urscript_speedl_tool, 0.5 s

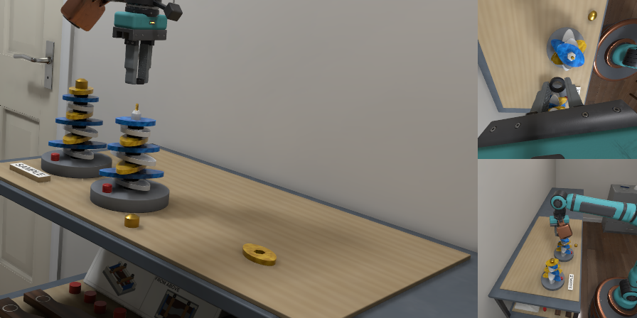R -177 175 1323, 0 100 0, -46 0 -89, 29. Base. Camera 417, 3 23 97, 99 -11 0

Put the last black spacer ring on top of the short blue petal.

speedl(in_tool([0.055, 0.050, 0.085, 0.01, 0.01, 0.02]), a=5)
rq_move(214)
set_base([0.000, 0.000, 0.000])
